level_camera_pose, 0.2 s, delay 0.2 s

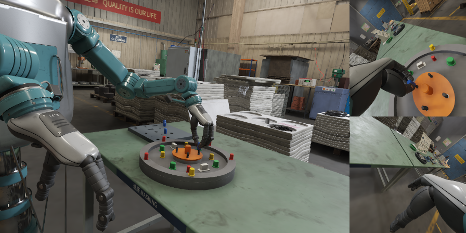R -131 205 289, 0 100 0, 94 0 -34, 96, tips 15 -12 123, 21 106 124, 4 106 125. L 110 254 757, -1 100 0, -71 0 70, 4, tips 16 -39 123, 24 -59 125, 6 -57 124. Base. Camera 342, 2 21 98, 100 -9 0
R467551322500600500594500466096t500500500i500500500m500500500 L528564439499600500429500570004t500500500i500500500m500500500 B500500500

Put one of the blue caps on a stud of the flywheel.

L528565439500600500429500570000t501488495i499507498m500505498
